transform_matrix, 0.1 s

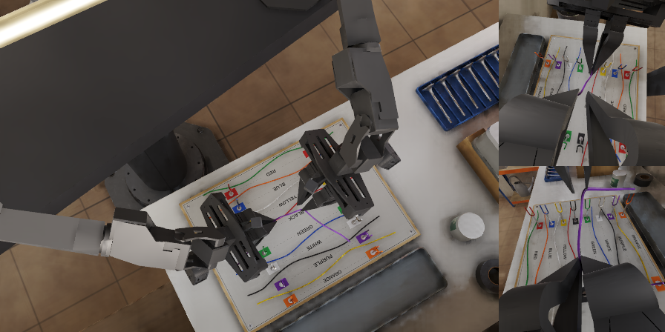R 482 58 889, 19 71 -68, 98 -12 14, 1. L 499 120 945, 3 -52 -85, -96 22 -17, 11. Camera 578 -54 1692, -24 18 -95, 63 78 -1
right matrix: -0.016 0.982 0.187 0.482 0.693 -0.124 0.711 0.058 0.721 0.141 -0.678 0.889; gripper: 0.001
left matrix: -0.277 -0.960 0.029 0.499 -0.824 0.222 -0.521 0.120 0.494 -0.168 -0.853 0.945; gripper: 0.011

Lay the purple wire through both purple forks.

right matrix: -0.016 0.981 0.191 0.482 0.689 -0.128 0.713 0.059 0.725 0.143 -0.674 0.889; gripper: 0.000
left matrix: -0.277 -0.960 0.028 0.500 -0.824 0.222 -0.521 0.121 0.494 -0.168 -0.853 0.946
